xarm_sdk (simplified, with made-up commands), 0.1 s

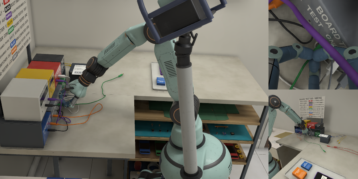R 522 78 880, 54 31 -78, 65 -75 15, 0, tips 0 -8 133, 5 4 130, -8 7 133. Base. Camera -117 1117 1683, 24 -83 -51, -95 -31 6
arm.set_servo_cartesian([522.4, 78.3, 880.2, 169.3, -37.0, 47.4])
arm.set_gripper_position(3)
arm.move_thumb(0.0, -7.5, 132.6)
arm.move_index(5.0, 4.1, 130.0)
arm.move_middle(-8.5, 6.5, 133.2)
base.move(0.0, 0.0, 0.0)

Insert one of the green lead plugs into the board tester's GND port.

arm.set_servo_cartesian([533.5, 81.3, 877.3, 169.1, -37.2, 47.5])
arm.set_gripper_position(96)
arm.move_thumb(0.0, 12.8, 115.9)
arm.move_index(-15.1, -9.0, 108.6)
arm.move_middle(16.4, -8.9, 106.2)
base.move(-0.1, 0.0, 0.0)
